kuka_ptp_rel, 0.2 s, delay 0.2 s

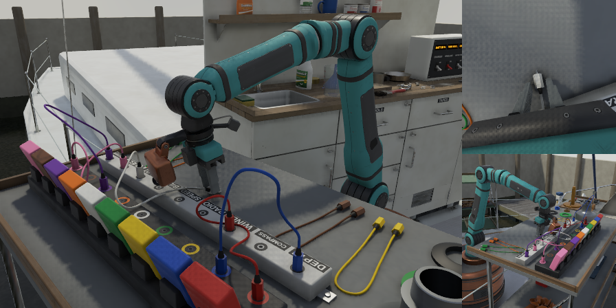R joints 25 14 91 1 87 5, 682 -285 30, -18 10 -98, 50 87 0, 29. Camera 1389 131 436, -83 -42 -37, -46 89 0

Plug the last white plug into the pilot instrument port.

PTP_REL {A1 -0.02, A2 0.03, A3 0.04, A4 0.00, A5 -0.06, A6 0.01}
